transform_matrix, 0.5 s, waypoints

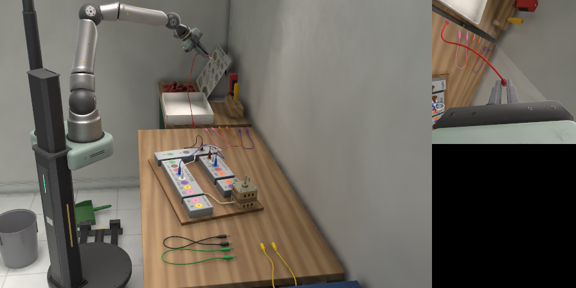R 615 -194 1281, 56 -45 -69, 78 2 62, 11. Base. Camera -995 -1537 1805, 71 55 -43, 63 -77 5
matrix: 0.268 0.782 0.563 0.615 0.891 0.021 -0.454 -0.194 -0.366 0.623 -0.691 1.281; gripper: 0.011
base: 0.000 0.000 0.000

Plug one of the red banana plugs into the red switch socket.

matrix: 0.623 0.546 0.561 0.603 0.782 -0.466 -0.414 -0.337 0.035 0.696 -0.717 1.292; gripper: 0.000
